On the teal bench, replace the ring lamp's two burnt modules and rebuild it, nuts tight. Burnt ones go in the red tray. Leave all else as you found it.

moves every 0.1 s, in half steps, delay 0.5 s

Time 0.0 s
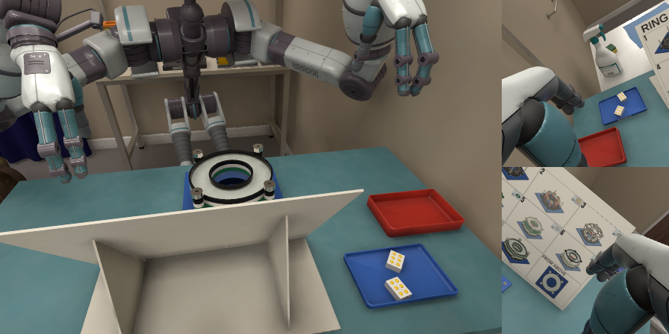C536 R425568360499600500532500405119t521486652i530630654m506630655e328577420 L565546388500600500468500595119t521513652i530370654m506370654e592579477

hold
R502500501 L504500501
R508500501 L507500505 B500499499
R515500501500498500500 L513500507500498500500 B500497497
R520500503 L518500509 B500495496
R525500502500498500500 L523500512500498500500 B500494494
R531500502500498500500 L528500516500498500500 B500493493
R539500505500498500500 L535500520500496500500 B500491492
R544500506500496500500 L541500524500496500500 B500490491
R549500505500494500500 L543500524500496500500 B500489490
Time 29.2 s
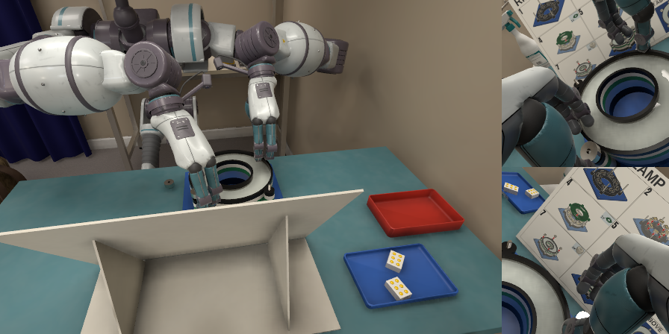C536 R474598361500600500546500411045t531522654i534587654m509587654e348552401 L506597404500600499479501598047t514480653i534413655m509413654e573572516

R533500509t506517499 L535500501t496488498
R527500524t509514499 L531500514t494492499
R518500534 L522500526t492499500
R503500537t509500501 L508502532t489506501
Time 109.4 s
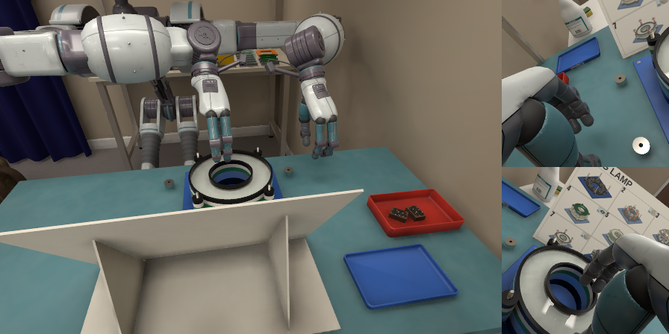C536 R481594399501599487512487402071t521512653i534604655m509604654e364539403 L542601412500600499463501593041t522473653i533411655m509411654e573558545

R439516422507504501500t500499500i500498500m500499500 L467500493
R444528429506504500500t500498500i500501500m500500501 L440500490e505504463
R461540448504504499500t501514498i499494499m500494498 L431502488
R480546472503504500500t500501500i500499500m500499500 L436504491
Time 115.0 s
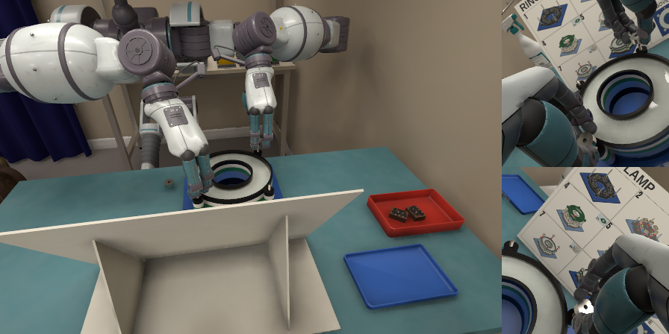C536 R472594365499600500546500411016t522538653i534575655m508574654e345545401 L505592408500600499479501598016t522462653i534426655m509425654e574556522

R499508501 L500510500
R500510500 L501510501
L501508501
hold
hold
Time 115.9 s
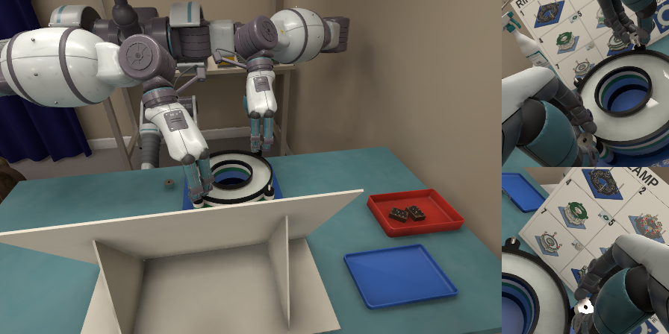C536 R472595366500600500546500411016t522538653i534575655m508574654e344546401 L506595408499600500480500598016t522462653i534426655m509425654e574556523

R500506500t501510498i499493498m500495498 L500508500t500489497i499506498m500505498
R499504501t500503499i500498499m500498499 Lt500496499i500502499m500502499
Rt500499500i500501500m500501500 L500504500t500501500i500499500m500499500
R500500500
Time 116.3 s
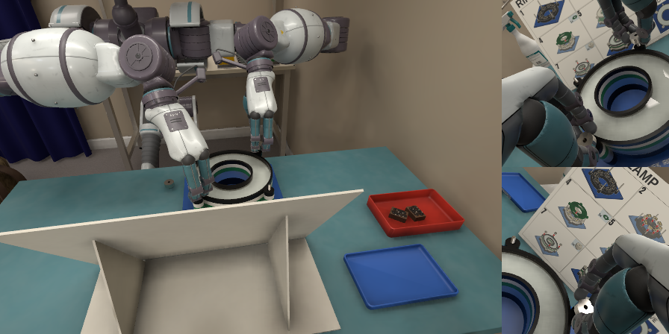C536 R472596366500600500546500411016t522538653i534575655m508574654e344547401 L506595408499600500480500598016t522462653i534426655m509425654e574556523

R504500499t500499500i499500500m500501500 L503502497i500499500m500499500
R520502486t500499500i500501500 L515502481t500501500i500499500m500499500
R536502471499498501500t500497500i500503500m500503500 L529502464500498497500t500502500i500497500m500497500
R539502465t501496499i500508500m500508500 L530502460t499503499i500492500m500493500
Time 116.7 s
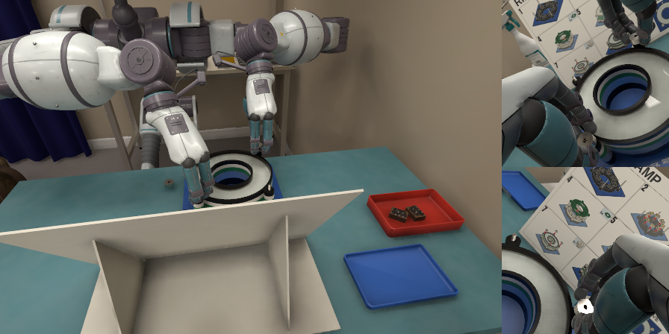C536 R472597366500600500546500411017t522538653i534576655m508575654e344547401 L505596408499600500480500598017t522463653i534426655m509425654e574556523

R531504466499500499500t502500499i500510500m500510500 L522504460t499499498i500489500m500491500
R512504464t500505498 L506504462499500501500t500494498
R494502463t497506498 L488500466t503492498m500496500
R478500471t495505499i500501500m501501500 L474498478t506491499i500499500
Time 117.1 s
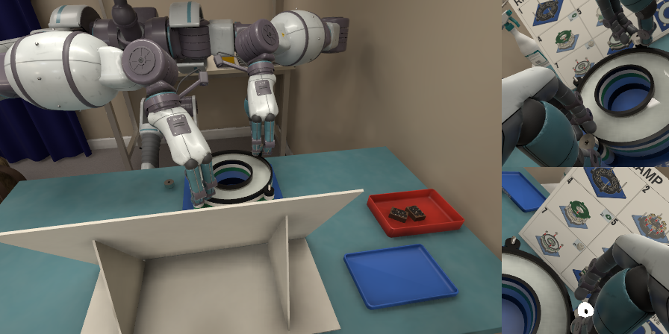C536 R474597364500600500546500411027t520529654i534577655m508576654e346548401 L507596406500600500480500598027t523471654i534424655m509423654e574556522

R470500479t492506499 L467498488t508494500
R463500489t487503500 L465500502t511498501
R463502503t486497500 L466500515t512503502
R472502520t489491501 L478500526t509508502
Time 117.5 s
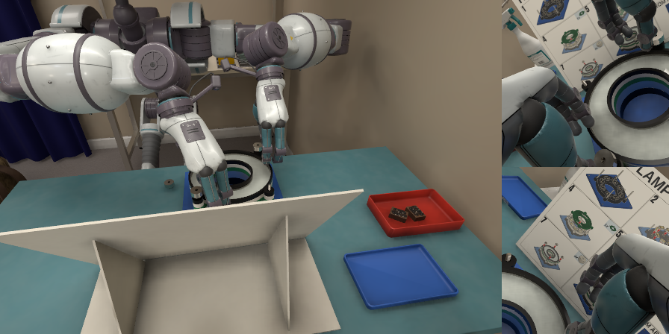C536 R480598358500600500546500411041t527524653i534587655m508586654e353548401 L511597399500600500479500598044t515478653i534413655m509414654e574556518

R486502531t494489502 L494500533t504510502
R506500531t500493502 L513500529t500508501
R517500525t504496501 L524500521t498506501
R526500514t507499501 L530502507t494505501
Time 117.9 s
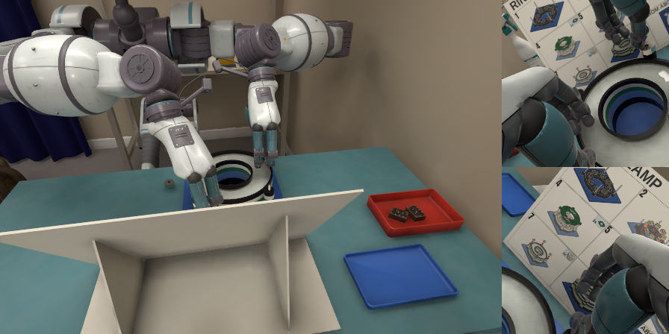C536 R475597354500600500545500411029t523538651i534587655m509587654e350548401 L506597397500600500480500598029t521462651i534413655m509413654e574557512

R530500504t509502500 L531502497t492502501
R531502491t510505500 L528502483t490497500
R526502478t509510500 L522502471t490493499
R515502467t506513499 L508502466t493488498
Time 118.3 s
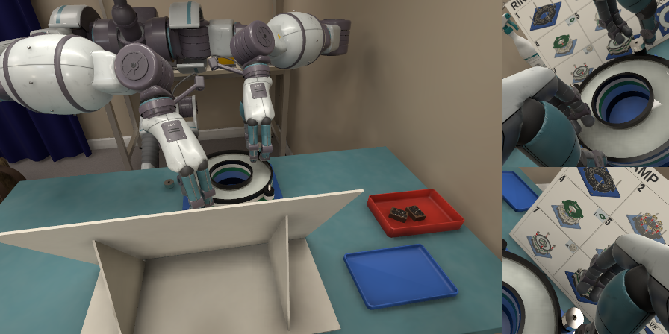C536 R472598360500600499546499411040t514527653i534587655m509587655e345548401 L504596403500600499479501598038t530471653i534413655m509413654e574557516

R498502465t501514499 L492502468t498486498
R481502471t498510498 L477500475t503486499
R470500479t495507499 L469498486t507489499
R466500492t493501499 L466500501t509495500
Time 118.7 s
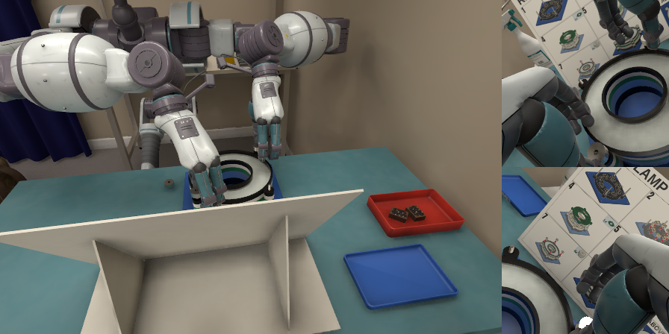C536 R478597361500600500547500412049t522517654i534587655m509587654e350548401 L510596403500600500479500598051t522484654i534413655m509413654e574556520

R468500505t491495501 L468500513t511501501
R476502519t492490502 L481500526t509506502
R486502529t493486502 L493500533t506510503
R503502534t497485502 L510500530t501512503
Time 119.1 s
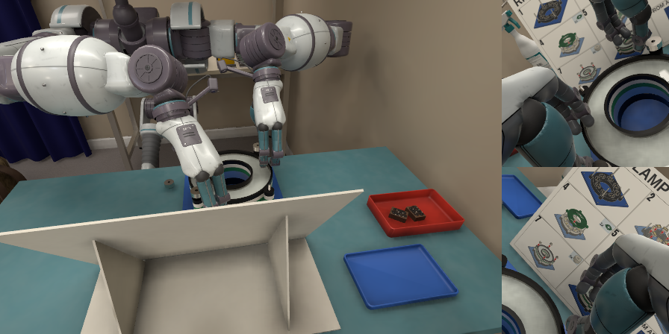C536 R479598356500600500546500411034t529532653i534587655m509587654e352548401 L510597397500600500479500598038t513471652i534413655m509413654e574557515

R518500531t501486502 L524502524t497513502
R529500519t505490502 L531502511t493511501
R534502505t507496501 L535502498t490508500
R531502491t508501501 L531504482t489501500
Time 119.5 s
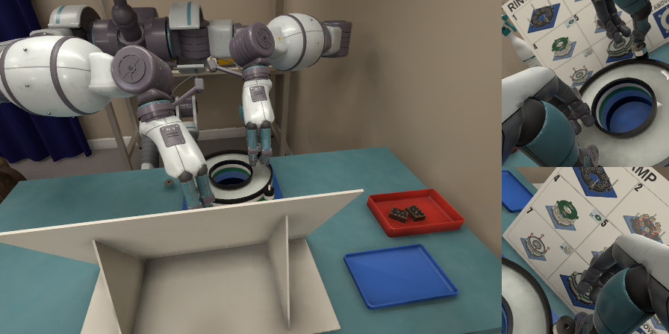C536 R472598356500600500546499411028t519538651i534587655m509587654e346548401 L503597400500600500479500598028t526461651i534413655m509413654e573557513

R524502478t507506500 L521502473t490495499
R511502469t505509500 L504502467t494491499
R497502466t502512499 L491500469t498488499
R483500469t498513499 L478500476t503487499
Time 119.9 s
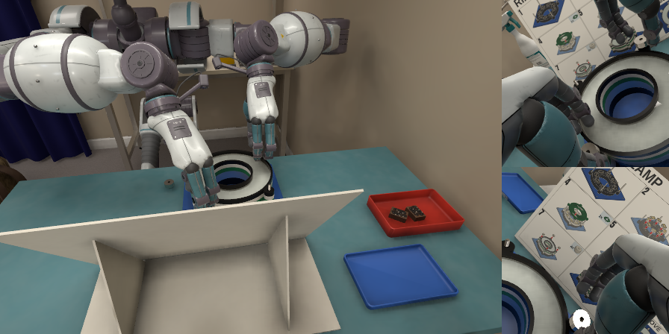C536 R475598362500600499547499412047t515519654i534587655m509587654e347548401 L507596404500600500479500598046t529479654i534413655m509413654e574557519

R470500476t494510498 L469500486t508488500e498496470
R464500488t490509499 L465500499t510493500e498496479
R462502499t488503499 L466500512t514498501e498496490
R469504517t486495501 L474500524t515505502
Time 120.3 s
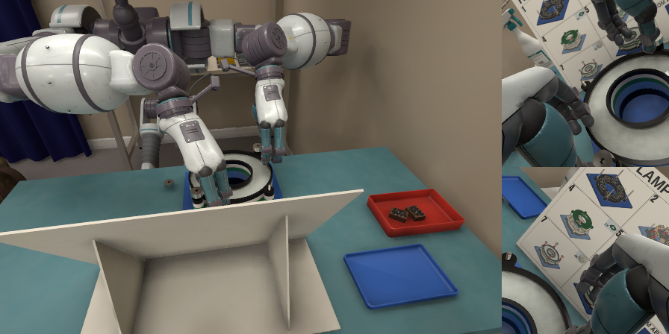C536 R480598359500600500547500412048t528518654i534587655m509587654e353548401 L511597399500600500479500598048t513482653i534413655m509413654e574557518

R481502526t488488502 L488500530t510512503
R495502523t492485502 L499502524t505513503
Rt497487501 Lt500512502
Rt501491501 Lt498508501
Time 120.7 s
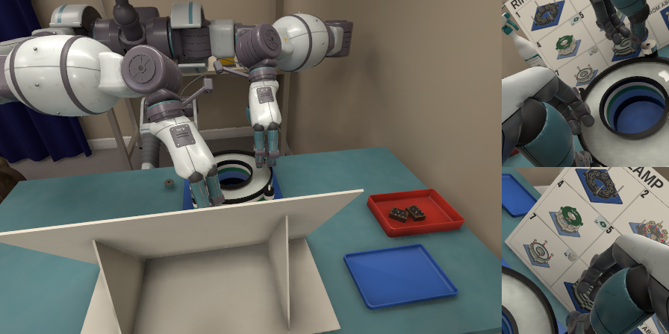C536 R476598355500600500546500411027t529539651i534587655m509587654e350548401 L506597397500600500480500598027t514461650i534413655m509413654e574557513

Rt504494501 Lt496505500
Rt505498501 Lt495502500
Rt506500501 Lt494500499
R501498501t505502500 Lt494499499
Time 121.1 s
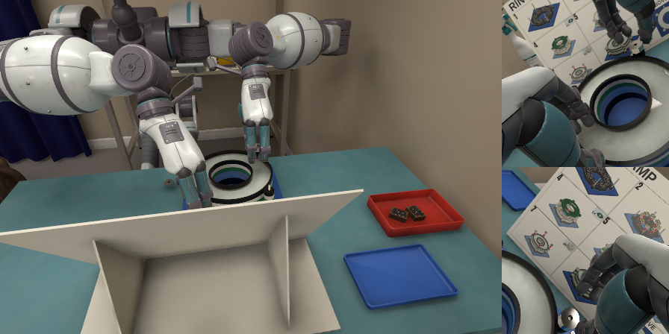C536 R472598359500600499546499411037t514530652i534587655m509587654e344548401 L503597402500600499479501598037t528470653i534413655m509413654e574556515

R503498503t505503500 Lt494498499
Rt506504500 L503500500t494498500
Rt506504500 Lt493497500
Rt507505500 Lt493496499
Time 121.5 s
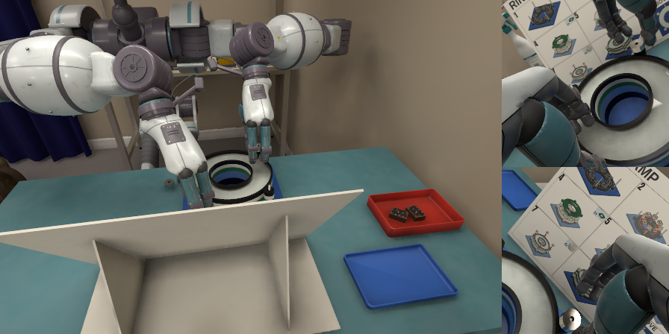C536 R472598359500600500546500411044t517522653i534587655m509587654e345548401 L503597402500600500479500598043t526476654i534413655m509413654e574556515

hold
R509498506t507506500 L510500504t493496499
R516498515t507506499 L520500511t493495499
R524498518t508507499 L530500512t492495499
R533500512 L537500502t492493499
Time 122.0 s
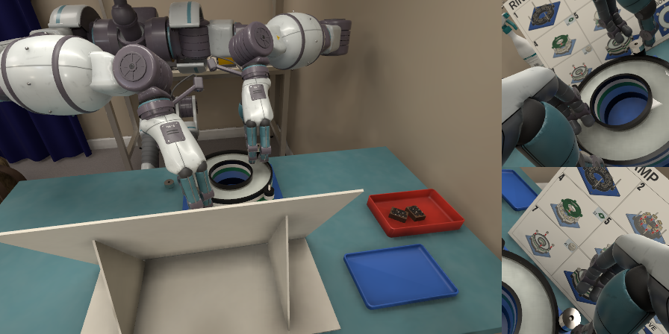C536 R472598359500600500547500412043t518523653i534587655m509587654e345548401 L503597402500600500479500598043t524476654i534413655m509413654e574556515

R535500498t508510499 L534500488t493491498
R529502481t505512499 L525502474t496489498
R515502470t501510499 L511502469t500491499
R502502469t498505499 L494500469t503495500
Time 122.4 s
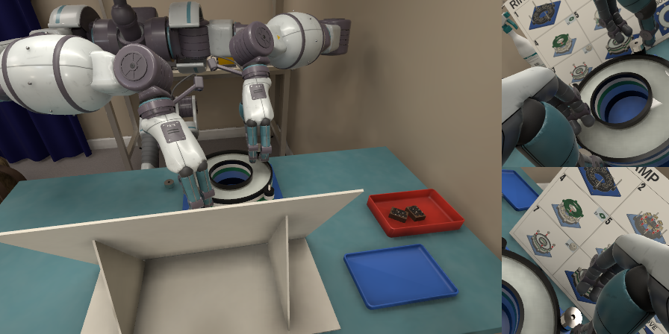C536 R472598360500600500547500412043t519523654i534587655m509587654e345548401 L504597403500600500479500598043t523476654i534413655m509413654e574556517

R488500475t495500500 L483498478t504498500
R478498482t494497500 L474498486t506500501
R473500491t493494501 L470500499t508503501
R469502500t492492501 L468500510t509506502
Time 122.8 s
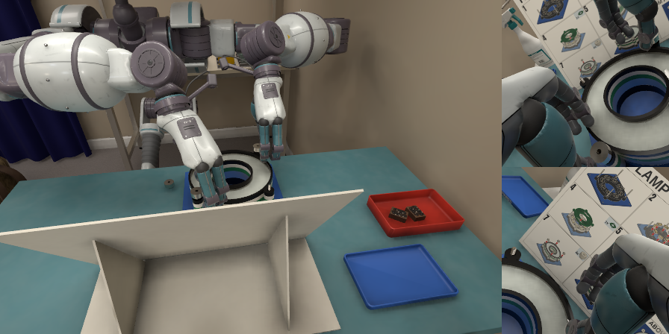C536 R479598361500600500547500412037t528529653i534587655m509587654e351548401 L511597402500600500479500598038t514472652i534413655m509413654e574556520

R472502515t493489502 L475502523t508510502
R481502529t494487502 L486502531t506513502
R496502535t498486502 L503502534t502514502
R512500534t501489501 L519502529t498513502
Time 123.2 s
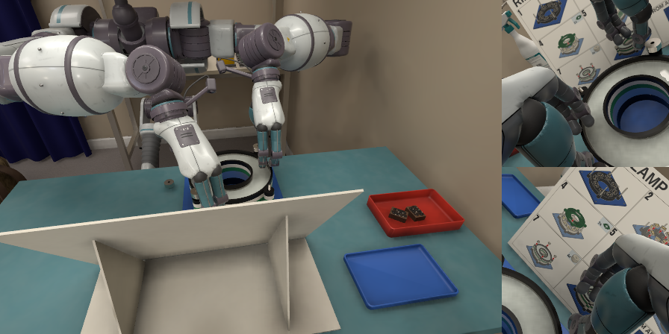C536 R478598355500600500546500411031t527535652i534587655m509587654e351548401 L508597397500600500479500598031t514465651i534413655m509413654e574557514

R524500524t503494500 L529502516t495509501
R530502512t505498500 L533502504t493505500
R530502498t505502500 L530502490t492499499
R524502484t505506500 L524502478t493495499
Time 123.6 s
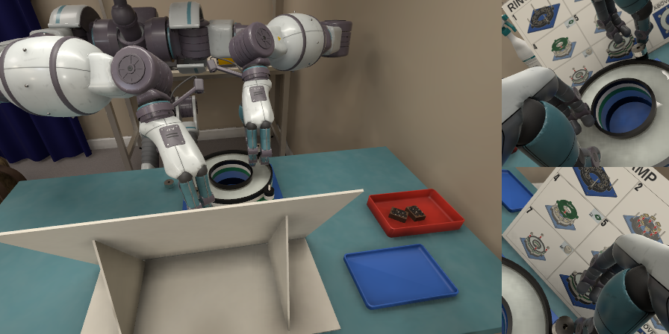C536 R472598356500600500546500411035t518531653i534587655m509587654e345548401 L503597399500600500479500598032t526465652i534413655m509413654e574557513

R517500474t504509500 L511502472t495491499
R505502469t502513499 L497502469t498488499
R490502468t499515499 L484500473t502486499
R474502472t495514498 L471500481t507486500
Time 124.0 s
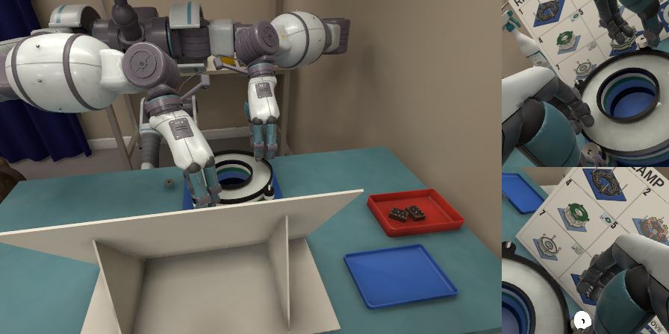C536 R476598362500600499547499412049t517518653i534587655m509587654e348548401 L508597404500600500479500598048t526482654i534413655m509413654e574556520

R466500484t491510499 L466500492t511489500
R460502495t488505499 L465500508t513495501
R468500513t488497500 L471500522t514502502
R481502526t491492501 L485502533t509507502
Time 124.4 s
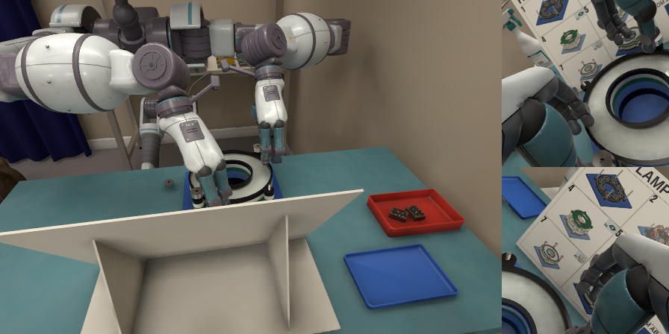C536 R480598359500600500546500411048t527519654i534587655m509587655e353548401 L511597399500600500479500598049t513482653i534413655m509413654e574557517

R498500531t495490501 L505502532t504508501
R512500531t499491501 L519500527t500507501
R523500522t503492501 L527502515t496508501
R530502512t507494502 L533502504t492507501
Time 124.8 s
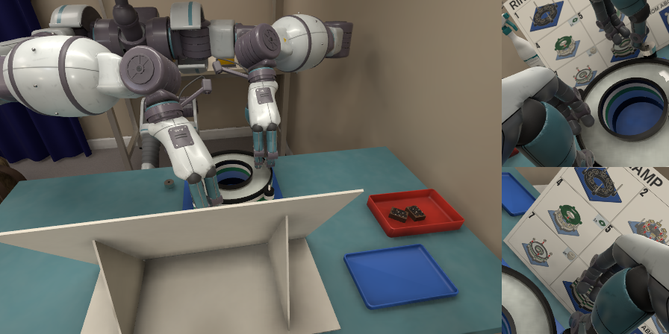C536 R475598355500600500546500411028t525539651i534587655m509587654e348548401 L506597397500600500480500598028t518462651i534413655m509413654e574557512

R533502501t510499502 L532502490t491504500
R532502487t512504501 L529502478t489498499
R522502474t511510500 L519502469t488492499
R508504466t507514499 L505502463t487485499
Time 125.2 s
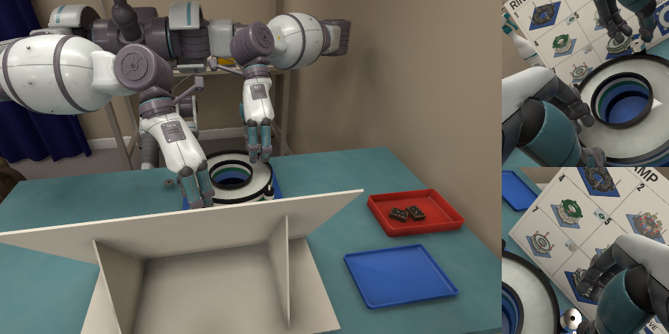C536 R472598360500600499546499411036t512530652i534587655m509587654e345548401 L504597403500600499479501598035t532468653i534413655m509413654e574557517

R491504463t502515499 L491500466t488478498
R477504469t497513498 L481500473t491470498
R470504479t493511498 L477500483t496464497e500496477
R466504489t491507499 L476500493t502460497e500492486
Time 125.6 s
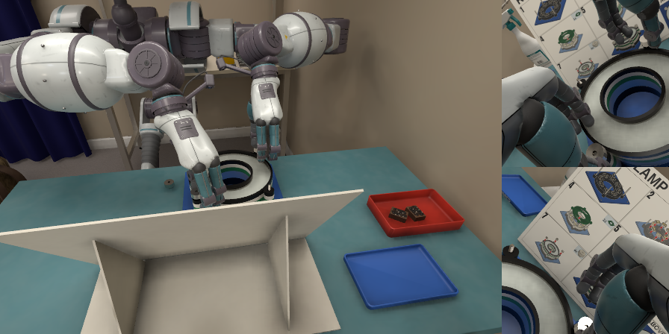C536 R478598361500600500547500412051t519515654i534587655m509587654e351548401 L509597403500600500479500598053t531486654i534413655m509413654e574557520

R465504499 L480500503t507457496
R468504508t483501500 L487498510t512457495
R477504509t479495501 L496498510t515458494
R490504507t477489502 L504498501t515467495
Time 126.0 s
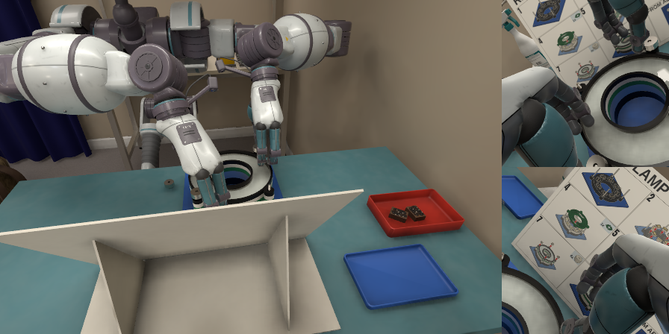C536 R479598357500600500546500411040t534527654i534587655m509587654e352548401 L508597399500600500479500598063t515497653i534413655m509413654e574557515

R504502513t474484503 L521498501t515473495
R522504527t478481503 L540500508t513477496
R508504530500488503500t474478502 L527500515500492500500t509477495
R469504520500474503500t479476501 L486500517500476500500
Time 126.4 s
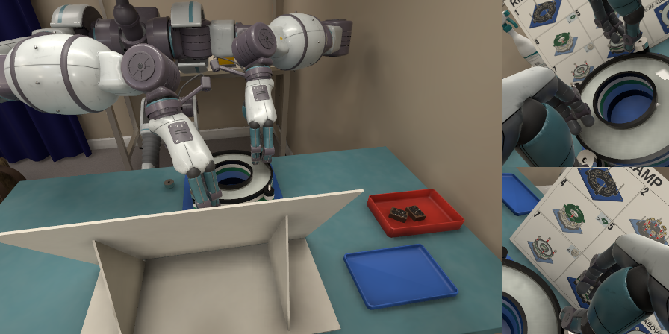C536 R475598359501600499545499411026t541540651i534587655m509587654e347548401 L505597402500600500479500598047t509480653i534413655m509413654e574556515

R453504502500474500500t492490500 L462500511499474499500t503490497
R469504495501486499500t508503501 L469502498499486499500t504501500
R491502497t513508501 L489502495t504504501
Rt511508501 Lt501504501
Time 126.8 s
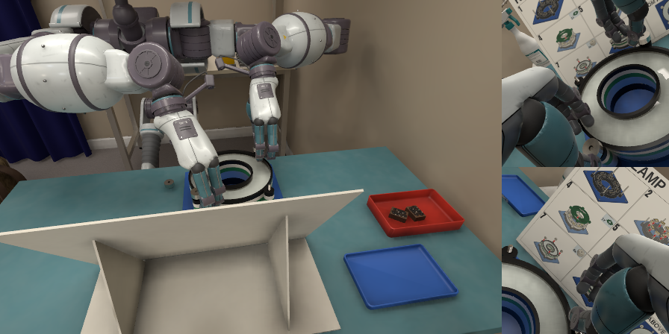C536 R478598363501600499545499411024t526542651i534587655m509587654e350548401 L509598405500600500479500598039t524472653i534413655m509413654e574556522

Lt500505501
Rt502502500 Lt499506501
Lt498506501
Lt497504501
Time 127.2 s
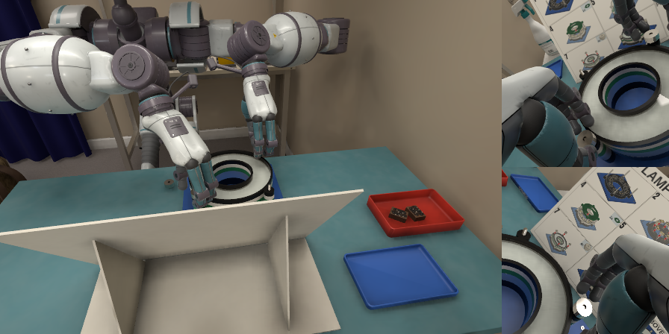C536 R471598365500600499558499418045t510521653i534587655m509587654e341549401 L505597408500600499466501594028t523461651i534413655m509413654e574556520

L500500500
R500502500 L500500500
hold
hold
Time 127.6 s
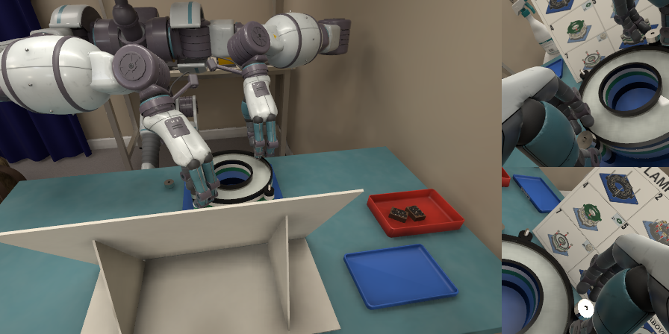C536 R472598365500600499558499419037t521529653i534587655m509587654e341549401 L506598408500600499465501594033t524466652i534413655m509413654e574556519

R499498499500484500500t500502500i500497500m500498500 L500498500500484500500t500498500i500503500m500502500
R500498500500472500500t500505500i500494500m500495500 L500498500500472500500t500494500i500506500m500505500
R499500499500478500500t500508500i500491500m500491500 L499500499500480500500t500491500i500509500m500508500
Rt500510500i500494500m500490500 L499502499501492499500t500489500i500506500m500510500
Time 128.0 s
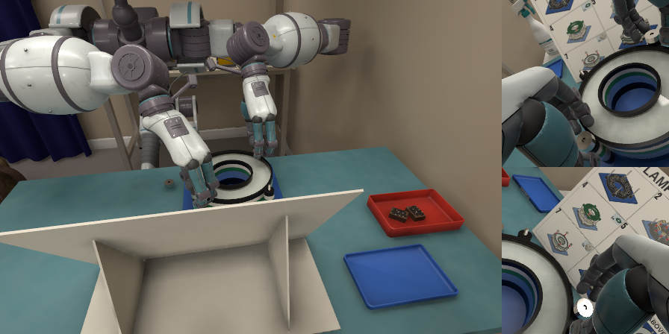C536 R472599365500600499558499419037t521529653i534587655m509587654e341549401 L505598408500600499465501594037t522470653i534413655m509413654e574556519

Rt500504500i500494500m500495500 Lt500496500i500506500m500505500
Rt500500499i500498500m500499500 L501500501t500502500i500505500m500505500
Rt501505498i499496499m499499499 Lt500493498i499504499m500503499
R501502499501506499500t502514496i499493497m499494497e507510498 L500502500500506500500t501485496i499506498m499506497
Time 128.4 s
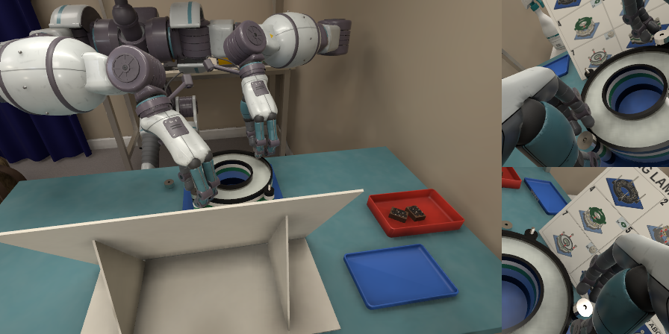C536 R472598365500600499564499423035t521530653i534586655m509586654e340550401 L505597408500600499458501591035t522470653i534414655m509414654e574556516

R500502500501538499500t502515496e521508498 L499502501501538501500t501483495
R501500501500574500500t501513496m500496498 L500500500501572501500t501483495i499507498m500507497
R504498501499586501500t502512497i499493499m500497499 L503500500499584501500t501485495i499506498m500507497
R506500500499582501500t503514496i498493498m500496499 L504500499497582503500t500484495i499506498m500508497
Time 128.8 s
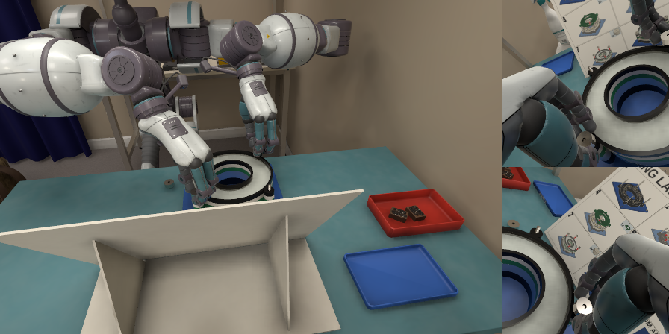C536 R472598365500600499569499428020t521537653i534578655m509577655e339550401 L505597408500600499453501588020t522463654i534424655m509423655e574557514

R501498499499564501500t504516495i498492498m500494498 L503500497499566504500t498482494i498508497
R501500499499534501500t505518494i498492497 L500500497500534503500t496482494
L501500499499510501500
Lt493482494
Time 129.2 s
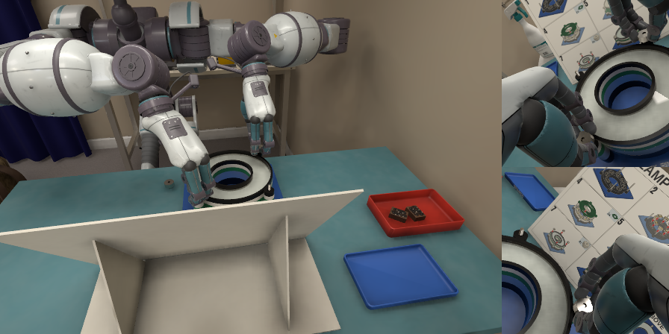C536 R472599365501600500547500412011t521542652i534574653m509572652e344551401 L505598408501600501478499598010t523457652i533428654m508426653e574556522

hold
R503500497501520501500
R503500497501564501500
R501500499500578500500e581474511 Lt492481493i499507498
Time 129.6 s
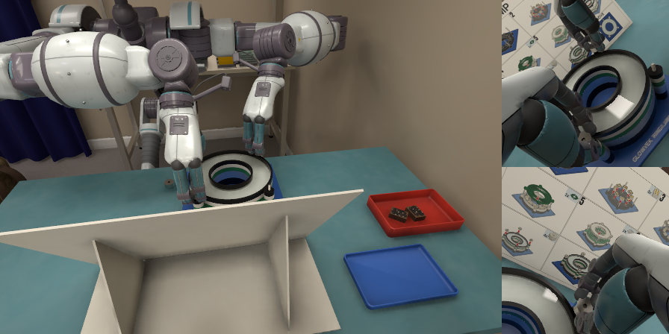C536 R472599366501600500503500400012t519541652i534574654m509573653e355548401 L505597408500600500523500597010t528457652i533427654m508426653e574556529

R501500499499546501500t506520494
R500500497499514501500 Lt491480493
hold
Lt490481493m500510496
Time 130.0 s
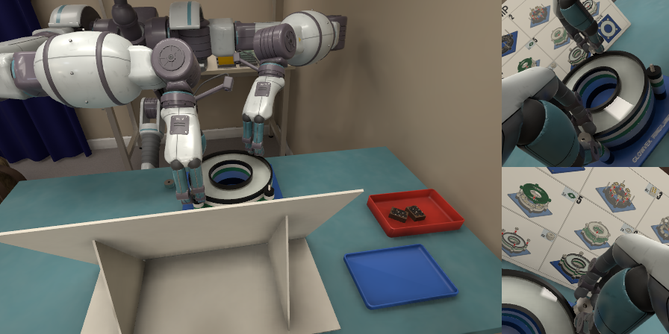C536 R472599366500600500497500400013t519540652i534576654m509573653e357547401 L505597408500600499524501597012t528458653i533427654m508425654e574556529

L501502499500500500500
Lt489481493
Rt507520493i498489496
hold
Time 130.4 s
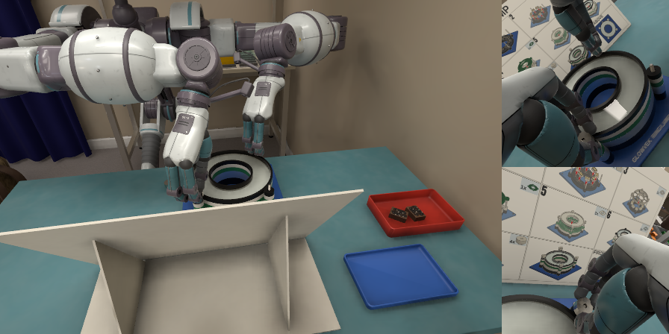C536 R472599366501600500463500407014t519540652i534576654m509573653e367544403 L505597409500600499524501597013t528458653i533427654m508424654e574556529

Rt505513497i498493498m500496499 Lt493487496i500504499m500507498
Rt501503500i499499500m500499500 Lt498497499i500501499m500502499
Rt500499500i500501500m500501500 Lt500501500i500499500m500500499
Ri500501500 L501502499m500499500
